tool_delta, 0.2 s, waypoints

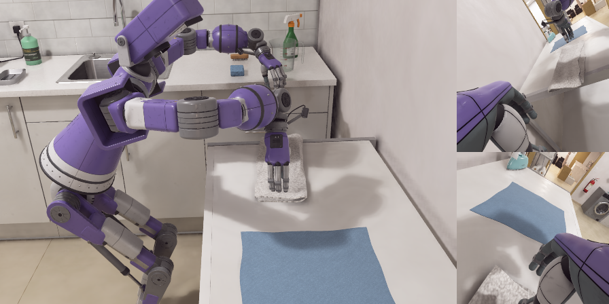R 132 651 1109, 8 100 6, -13 7 -99, 47, tips 15 16 124, 21 78 125, 4 78 125, -13 79 122. L 157 599 1762, 13 97 -23, -47 26 84, 45, tips 15 -17 125, 21 -77 126, 4 -77 125, -12 -77 121. Camera 712, -1 45 89, 100 3 0

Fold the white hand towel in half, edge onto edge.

R498500523500500497501t500500500i500500500m500500500r500500500 L500500500500500500501t500500500i500501500m500500500r500500500
